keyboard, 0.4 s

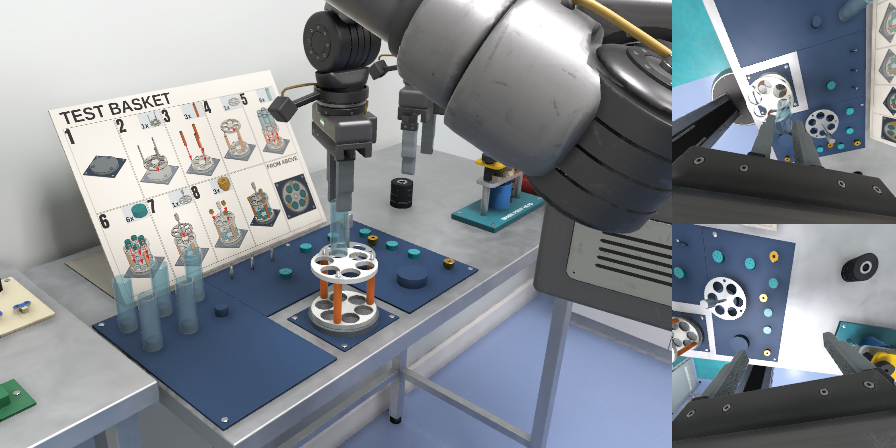R 140 348 1035, 0 100 -1, 37 0 93, 104. L 9 336 821, 0 100 0, -31 0 95, 25. Base. Camera 492, 0 42 91, 100 -1 0

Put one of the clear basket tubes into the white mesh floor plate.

L> f25 s1 x4
